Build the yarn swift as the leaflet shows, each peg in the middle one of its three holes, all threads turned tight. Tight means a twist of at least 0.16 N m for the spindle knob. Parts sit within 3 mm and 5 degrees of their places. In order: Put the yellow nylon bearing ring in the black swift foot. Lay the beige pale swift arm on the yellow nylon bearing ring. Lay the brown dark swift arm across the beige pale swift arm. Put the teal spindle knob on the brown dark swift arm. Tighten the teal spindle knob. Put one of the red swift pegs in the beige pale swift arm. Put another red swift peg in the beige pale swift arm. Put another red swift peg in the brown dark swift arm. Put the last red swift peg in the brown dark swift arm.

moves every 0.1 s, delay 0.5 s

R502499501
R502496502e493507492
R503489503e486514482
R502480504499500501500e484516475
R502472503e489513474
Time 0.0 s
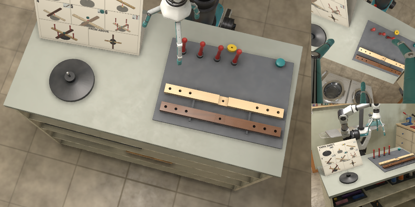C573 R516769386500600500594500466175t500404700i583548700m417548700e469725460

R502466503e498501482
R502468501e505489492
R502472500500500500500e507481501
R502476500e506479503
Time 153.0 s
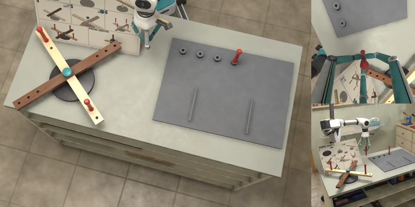C573 R488813404499600499412498452008t500491698i510506698m491505699e405739448

R471520502500509501500e480523511
R488519502500504501500
R497511501
R501503502t500518493i473484487m526486487
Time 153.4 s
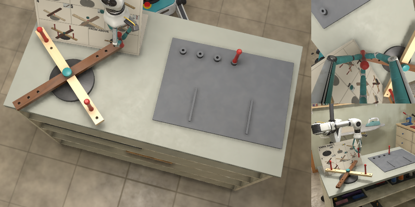C573 R464811404498600498404497472008t500491698i510506698m491505699e388747458

R501499502
hold
Ri473485486
hold
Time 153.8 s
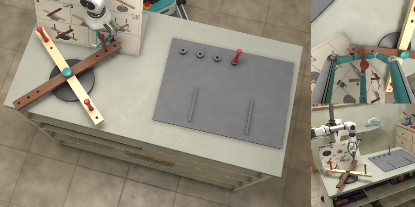C573 R454818404497600499402497482008t500491698i510506698m491505699e383753460

hold
R501500501i473484486m527486486
R501502501499500501500
R501503501
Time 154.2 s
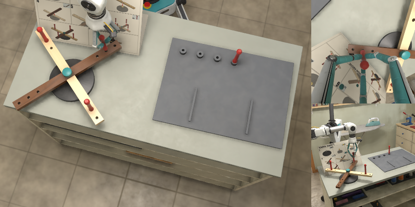C573 R454818405497600499402497482008t500491698i510506698m491505699e383753460

R501504501t500519492i472484485m528485485
R500504501
R500505502
R500505502t500521492i470483484m529484485e497510500
R500504502t500521491i469482483m530484484
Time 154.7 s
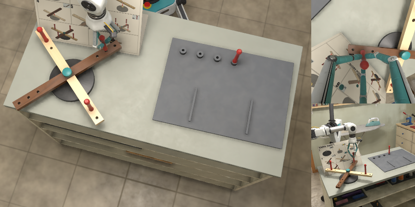C573 R454819404496600498402496482008t500491698i510506698m492505698e383753460

R500504501
R501504501i469483484
R501504502
R501504502
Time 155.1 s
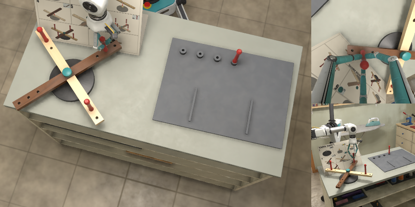C573 R454821404496600498402496482008t500491698i510506698m492505698e383755460

R500502501i469482483m531484484
hold
hold
hold
